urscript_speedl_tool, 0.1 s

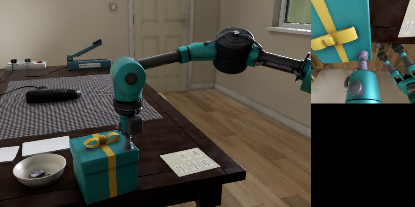R -68 329 641, -4 100 2, 84 2 54, 0. Camera 441, 0 32 95, 100 1 0

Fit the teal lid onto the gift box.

speedl(in_tool([-0.002, 0.000, 0.042, 0.00, 0.00, 0.00]), a=5)
rq_move(255)
